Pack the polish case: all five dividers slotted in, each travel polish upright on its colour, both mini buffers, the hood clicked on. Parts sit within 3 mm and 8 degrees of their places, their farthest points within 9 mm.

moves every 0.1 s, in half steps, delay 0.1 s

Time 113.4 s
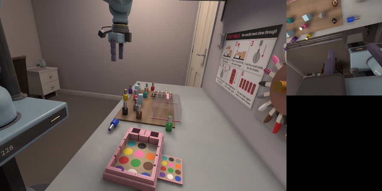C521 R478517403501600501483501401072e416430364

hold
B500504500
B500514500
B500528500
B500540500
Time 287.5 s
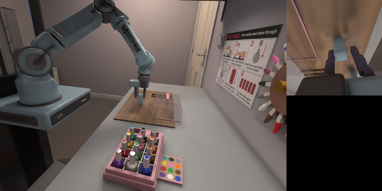C521 R505572432500600500400500503037e450464452

hold
hold
R500500500500500500497
hold
R500500500500500500497
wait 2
R500488500
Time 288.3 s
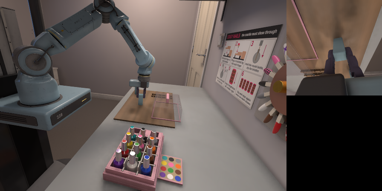C521 R505572432500600500400500503025e450464452

R501472496
R502452479
R507440459500502500500
R513440434500504500500
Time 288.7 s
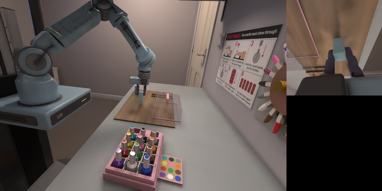C521 R505566430500600500400500503025e448461450

R516448417500506500500
R518462406500506500500
R516472402500506500500
R518480400500508500500
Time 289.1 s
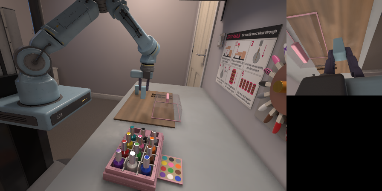C521 R508555413500600500400500507025e449454439

R520486399500510500500
R518494400500510500500e536508451
R517498398500510500500e538512448
R519500397499508498500e538514444
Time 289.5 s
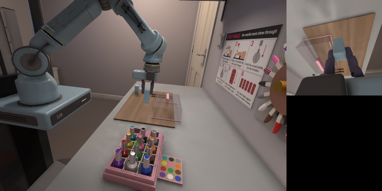C521 R512552391500600500401500514025e456454428

R519502397500508500500e538518442
R518504400500508500500
R518508402500508500500
R515524413
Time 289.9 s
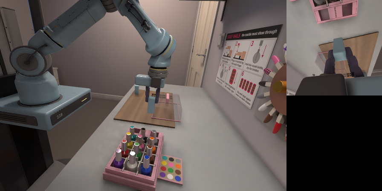C521 R516552368501600500402501520025e464458414

R513538428499504498500
R507538459499502498500
R502530483
R501516496
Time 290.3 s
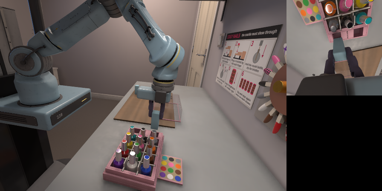C521 R519559353501600500403501523025e471464404

hold
hold
hold
R501508502
R502516501499500502500
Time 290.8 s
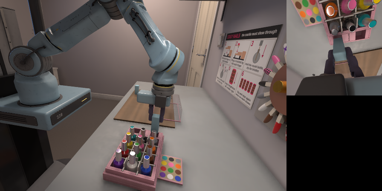C521 R519561352501600500403501523025e472465403

R502520501
R501520502
R498526501
R500534500
